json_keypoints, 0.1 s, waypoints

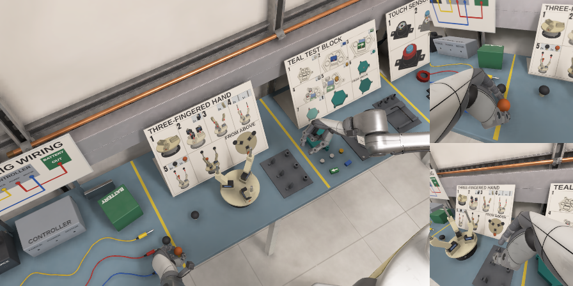R 556 -181 197, 1 64 -77, 100 -1 0, 10, tips 15 32 134, 16 69 136, 7 47 80, -11 43 71. L 576 363 36, 23 -57 -79, -93 -38 0, 14, tips 15 -29 134, 17 -71 135, 7 -47 76, -11 -44 68. Camera 131 446 1407, 44 -27 -85, -59 -81 -5
{"right": {"points": [554.5, -257.3, 288.9, 540.8, -180.5, 196.5, 570.8, -180.9, 196.6], "thumb": [15.5, 31.8, 134.2], "index": [16.5, 68.9, 135.8], "middle": [7.0, 47.1, 79.9], "ring": [-10.7, 43.1, 71.4]}, "left": {"points": [548.4, 431.0, 131.3, 560.3, 356.6, 36.4, 591.5, 369.3, 36.3], "thumb": [15.0, -28.9, 134.0], "index": [16.6, -70.8, 135.3], "middle": [6.9, -46.7, 75.6], "ring": [-10.8, -44.3, 67.6]}}

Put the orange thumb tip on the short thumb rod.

{"right": {"points": [554.2, -257.6, 288.7, 540.7, -180.8, 196.3, 570.4, -181.2, 196.4], "thumb": [15.5, 31.6, 134.2], "index": [16.3, 68.7, 135.7], "middle": [6.8, 47.2, 79.8], "ring": [-10.6, 43.2, 70.6]}, "left": {"points": [545.9, 389.2, 190.9, 559.6, 315.7, 95.8, 587.4, 327.1, 95.8], "thumb": [15.0, -31.1, 133.3], "index": [16.7, -68.5, 135.1], "middle": [6.8, -46.6, 75.4], "ring": [-10.7, -44.3, 67.5]}}
